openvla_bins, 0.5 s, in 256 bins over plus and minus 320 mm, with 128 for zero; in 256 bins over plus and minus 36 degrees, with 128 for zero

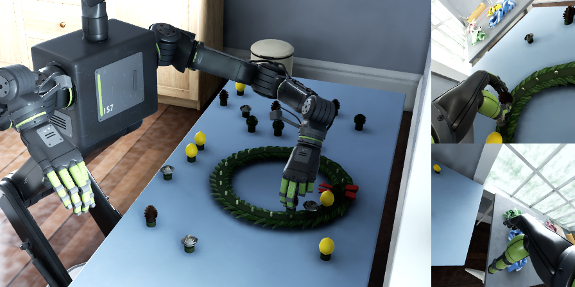R -278 90 1238, -2 87 50, 78 33 -54, 96, tips 15 -12 123, 21 106 124, 4 106 125, -13 107 122, -28 104 102. L 186 134 1613, -2 87 49, 42 -44 79, 25, tips 15 -27 124, 24 -67 125, 6 -68 125, -10 -42 56, -22 -42 51. Base. Camera 1775, 2 -87 -50

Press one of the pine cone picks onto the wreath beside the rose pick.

128 128 128 128 128 128 255 128 128 128 128 128 128 128 128 128 128 128 128 128 128 128 128 131 129 128 128 128 28 128 128 128 128 128 128 128 128 128 128 128 128 128 128 128 128 128 128
